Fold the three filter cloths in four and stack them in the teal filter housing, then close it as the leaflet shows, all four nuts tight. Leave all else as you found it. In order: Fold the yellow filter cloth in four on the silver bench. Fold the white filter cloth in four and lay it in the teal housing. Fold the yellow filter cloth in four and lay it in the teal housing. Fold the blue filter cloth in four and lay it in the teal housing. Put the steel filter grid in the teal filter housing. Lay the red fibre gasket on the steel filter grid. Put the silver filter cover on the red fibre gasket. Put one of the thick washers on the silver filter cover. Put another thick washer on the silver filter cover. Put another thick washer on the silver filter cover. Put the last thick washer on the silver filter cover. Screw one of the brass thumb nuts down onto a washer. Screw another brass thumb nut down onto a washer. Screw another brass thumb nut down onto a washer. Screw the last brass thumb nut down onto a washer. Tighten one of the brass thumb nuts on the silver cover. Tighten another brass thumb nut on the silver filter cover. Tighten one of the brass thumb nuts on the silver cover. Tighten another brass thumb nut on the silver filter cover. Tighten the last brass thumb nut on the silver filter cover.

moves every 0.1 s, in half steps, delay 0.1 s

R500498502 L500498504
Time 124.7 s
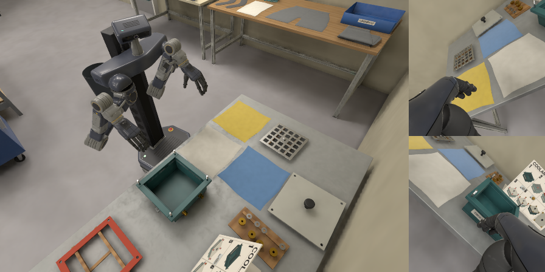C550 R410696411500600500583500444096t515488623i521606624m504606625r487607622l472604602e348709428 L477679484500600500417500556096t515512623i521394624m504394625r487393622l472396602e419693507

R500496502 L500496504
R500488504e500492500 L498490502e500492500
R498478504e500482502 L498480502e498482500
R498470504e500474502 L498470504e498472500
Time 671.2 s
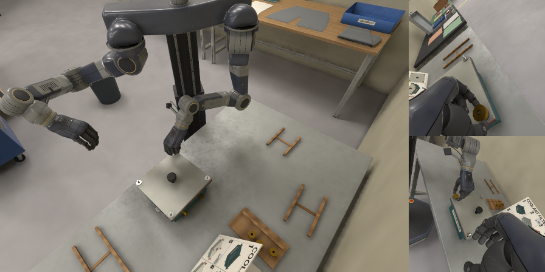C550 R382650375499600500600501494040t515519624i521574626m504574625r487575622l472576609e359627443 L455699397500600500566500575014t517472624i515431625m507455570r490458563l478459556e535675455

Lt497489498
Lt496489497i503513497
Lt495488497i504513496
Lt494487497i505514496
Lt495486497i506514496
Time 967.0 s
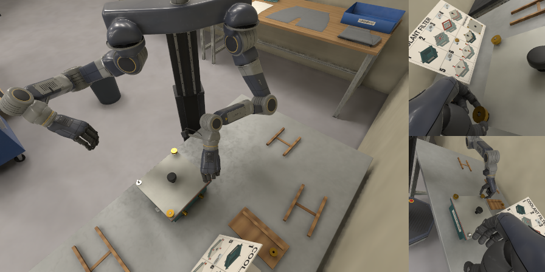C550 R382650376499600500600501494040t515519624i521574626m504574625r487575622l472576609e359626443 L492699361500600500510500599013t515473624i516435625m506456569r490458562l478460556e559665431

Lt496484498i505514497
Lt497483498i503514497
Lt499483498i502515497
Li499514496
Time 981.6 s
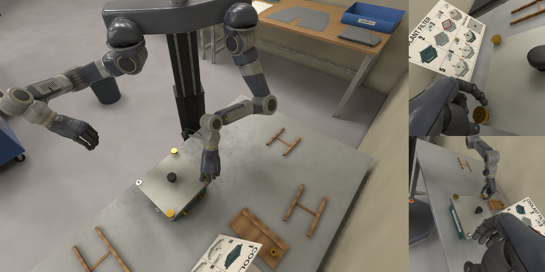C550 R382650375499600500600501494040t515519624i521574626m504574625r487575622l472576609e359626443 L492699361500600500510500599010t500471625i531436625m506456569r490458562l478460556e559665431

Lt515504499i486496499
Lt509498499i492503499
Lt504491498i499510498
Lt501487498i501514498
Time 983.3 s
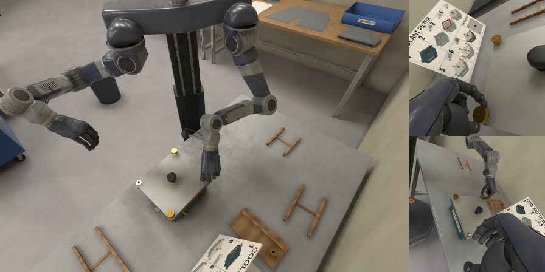C550 R382650375499600500600501494040t515519624i521574626m504574625r487575622l472576609e359626443 L492699361500600500510500600005t499467624i531440625m506456569r490458562l478460556e559665431

Lt508508500i493492500
Lt515509500i486492500
Lt517507500i484494500
Lt511501499i489500499
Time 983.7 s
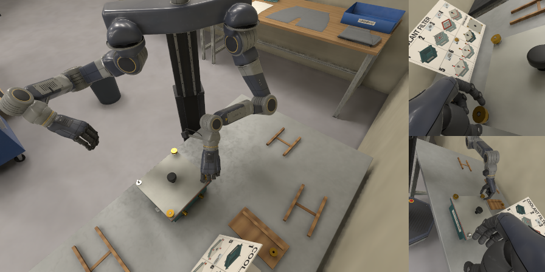C550 R382650375499600500600501494040t515519624i521574626m504574625r487575622l472576609e359626443 L492699361500600500510500599013t503473624i528434625m506456569r490458562l478460556e559665431

Lt505493499i496507499
Lt502487498i501513498
Lt501486497i502514497
Lt498488497
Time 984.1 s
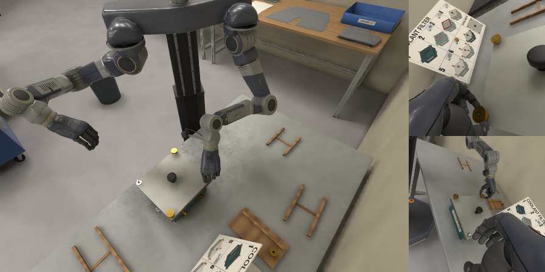C550 R382650376499600500600501494040t515519624i521574626m504574625r487575622l472576609e359626443 L492699361500600500510500599014t516474624i515434625m506456569r490458562l478460556e559665431

Lt497488497i503512497
Lt496487497i504512496
Lt495486497i505513496
Lt495485497i505513496
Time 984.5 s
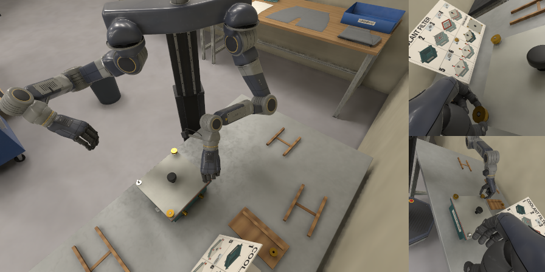C550 R382650376499600500600501494040t515519624i521574626m504574625r487575622l472576609e359626443 L492699361500600500510500599013t513473624i518435625m506456569r490458562l478460556e559665431

Lt496484498i504514497
Lt498483498i503514497
Lt500484498i501514497
Lt502484498i498514496
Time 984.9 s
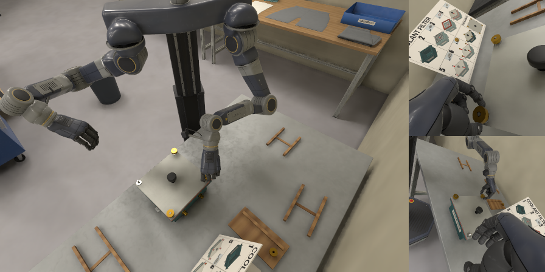C550 R382650376499600500600501494040t515519624i521574626m504574625r487575622l472576609e359626443 L492699361500600500510500600007t503469624i528439625m506456569r490458562l478460556e559665431

Lt496499500i503501500
Lt495502500i504498500
Lt498503500i503496500
Lt504507500i496493500
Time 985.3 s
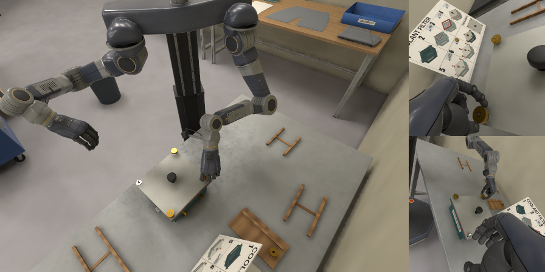C550 R382650375499600500600501494040t515519624i521574626m504574625r487575622l472576609e359626443 L492699361500600500510500600006t498468624i532440625m506456569r490458562l478460556e559665431

Lt512509500i488492500
Lt517508500i484493500
Lt514503499i487498499
Lt508496499i494504499
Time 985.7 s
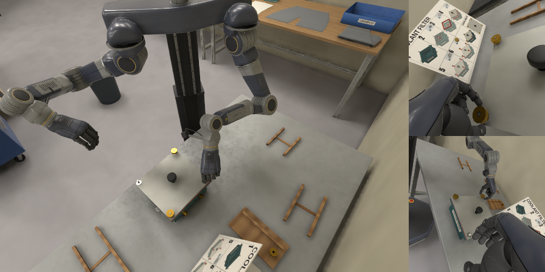C550 R382650376499600500600501494040t515519624i521574626m504574625r487575622l472576609e359626443 L492699361500600500510500599019t512477625i519430625m506456569r490458562l478460556e559665431

Lt503489498i500511498
Lt501486498i502514498
Lt498487497i502512497
Lt497488497i502512497
Lt497487497i503512497
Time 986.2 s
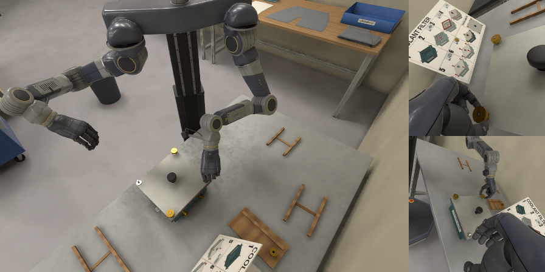C550 R382650376499600500600501494040t515519624i521574626m504574625r487575622l472576609e359626443 L492699361500600500510500599013t516473624i516435625m506456569r490458562l478460556e559665431

Lt496487497i504512496
Lt495485497i505513496
Lt496484497i505514496
Lt497483498i504514497
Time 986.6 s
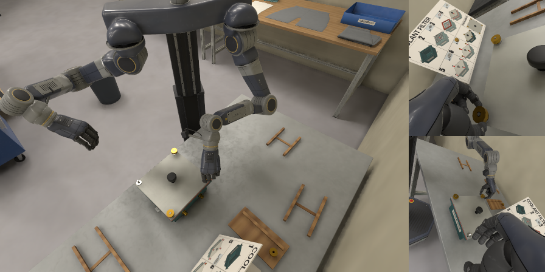C550 R382650376499600500600501494040t515519624i521574626m504574625r487575622l472576609e359626443 L492699361500600500510500599013t511473624i520435625m506456569r490458562l478460556e559665431

Lt499483498i501514497
Lt501484498i499514497
Lt496497500i503502500
Lt495501500i504499500
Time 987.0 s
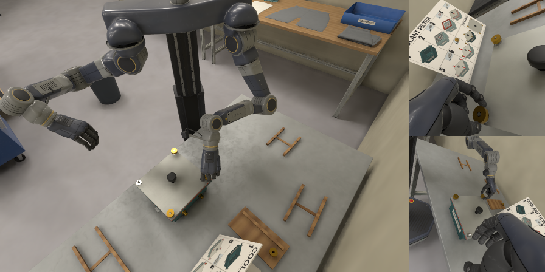C550 R382650376499600500600501494040t515519624i521574626m504574625r487575622l472576609e359626443 L492699361500600500510500600005t502467624i529440625m506456569r490458562l478460556e559665431

Lt496502500i503497500
Lt502505500i499495500
Lt510508500i492492500
Lt516509500i485492500
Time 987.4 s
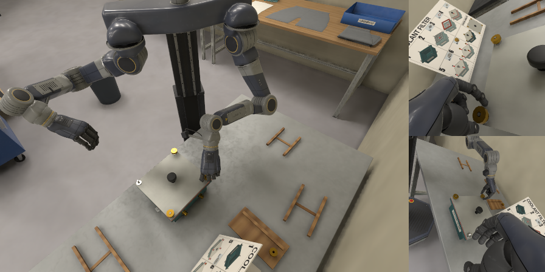C550 R382650375499600500600501494040t515519624i521574626m504574625r487575622l472576609e359626443 L492699361500600500510500599008t498469624i532438625m506456569r490458562l478460556e559665431

Lt516506499i485495499
Lt510499499i491501499
Lt504492498i497509498
Lt501487498i501514498
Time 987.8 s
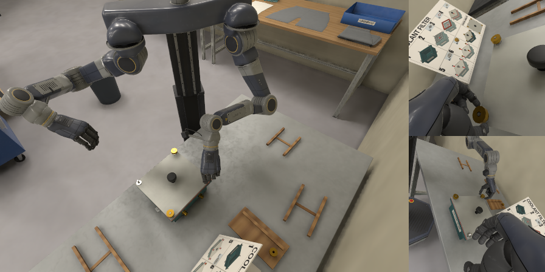C550 R382650376499600500600501494040t515519624i521574626m504574625r487575622l472576609e359626443 L492699361500600500510500599019t516477624i515430625m506456569r490458562l478460556e559665431

Lt498487498i502513498
Li502512497
Lt497488497i503512496
Lt496487497i504512496
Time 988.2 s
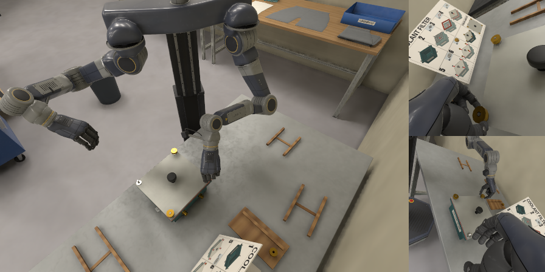C550 R382650376499600500600501494040t515519624i521574626m504574625r487575622l472576609e359626443 L492699361500600500510500599013t515473624i515435625m506456569r490458562l478460556e559665431

Lt495486497i505513497
Lt495485497i505513497
Lt496484498i504514497
Lt498483498i502515496
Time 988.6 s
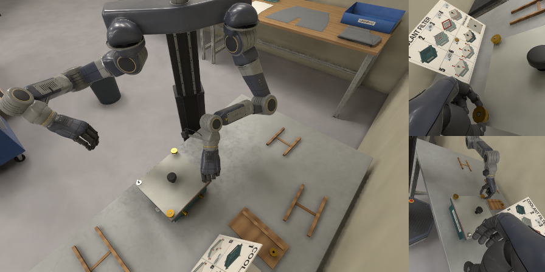C550 R382650376499600500600501494040t515519624i521574626m504574625r487575622l472576609e359626443 L492699361500600500510500600012t509472624i522436625m506456569r490458562l478460556e559665431

Lt500484498i500514496
Lt497496500i504503500
Lt496499500i504500500
Lt496501500i505499500
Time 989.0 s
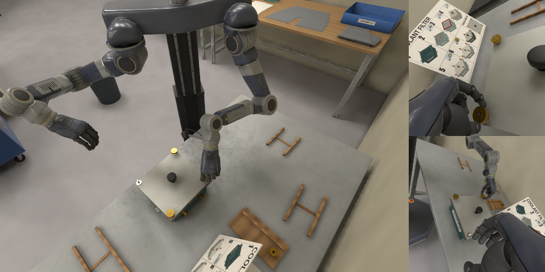C550 R382650376499600500600501494040t515519624i521574626m504574625r487575622l472576609e359626443 L492699361500600500510500600005t501467624i529440625m506456569r490458562l478460556e559665431

Lt499503499i501496499
Lt506507500i495493500
Lt513509500i487492500
Lt517508500i484494500
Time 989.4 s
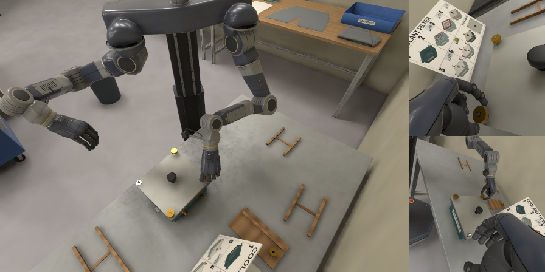C550 R382650375499600500600501494040t515519624i521574626m504574625r487575622l472576609e359626443 L492699361500600500510500599010t500470624i531436625m506456569r490458562l478460556e559665431

Lt513502499i488499499
Lt507495499i495505499
Lt502488498i500512498
Lt501486498i502514498
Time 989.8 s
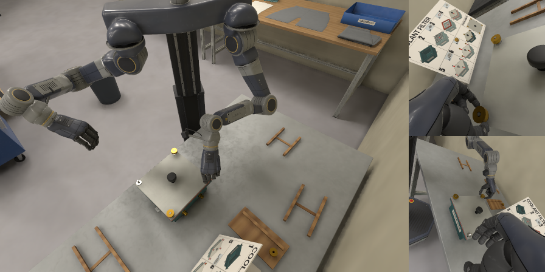C550 R382650376499600500600501494040t515519624i521574626m504574625r487575622l472576609e359626443 L492699361500600500510500599017t517475624i515432624m506456569r490458562l478460556e559665431

Lt498488498
Lt497488497i502512497
Lt496488497i503512496
Lt496487497i504512496
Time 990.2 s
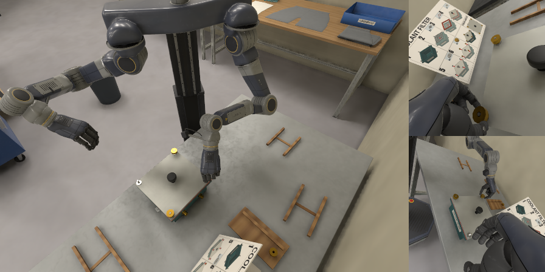C550 R382650376499600500600501494040t515519624i521574626m504574625r487575622l472576609e359626443 L492699361500600500510500599013t515473624i516435625m506456569r490458562l478460556e559665431

Lt496486497i505513496
Lt496485497i505513496
Lt497484497i504514496
Lt498484498
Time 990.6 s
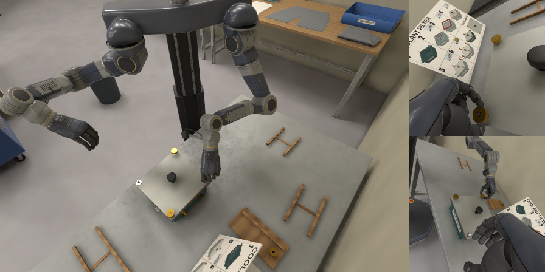C550 R382650376499600500600501494040t515519624i521574626m504574625r487575622l472576609e359626443 L492699361500600500510500600011t508472624i524437625m506456569r490458562l478460556e559665431

Lt501484498i499513497
Lt496499500i502500500
Lt496502500i504497500
Lt497503500
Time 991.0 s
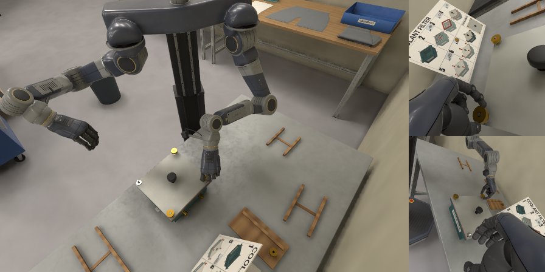C550 R382650376499600500600501494040t515519624i521574626m504574625r487575622l472576609e359626443 L492699361500600500510500600007t501469624i529439625m506456569r490458562l478460556e559665431

Lt503506500i498495500
Lt510507500i490493500
Lt515506500i485494500
Lt513503500i487498500
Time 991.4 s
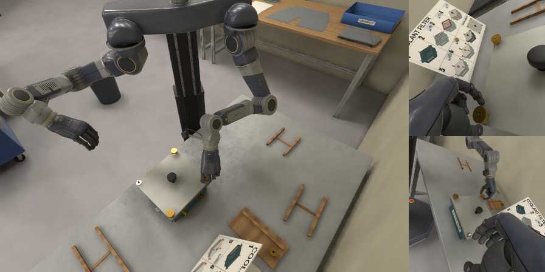C550 R382650375499600500600501494040t515519624i521574626m504574625r487575622l472576609e359626443 L492699361500600500510500599016t506475624i524432625m506456569r490458562l478460556e559665431

Lt508497499i494503499
Lt503491498i499510498
Lt501486498i501514498
Lt498488498i502512498
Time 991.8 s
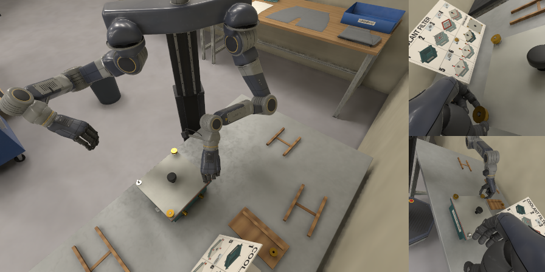C550 R382650376499600500600501494040t515519624i521574626m504574625r487575622l472576609e359626443 L492699361500600500510500599014t516474624i515434624m506456569r490458562l478460556e559665431

hold
Lt498488497i502511497
hold
Lt498488497i502511497
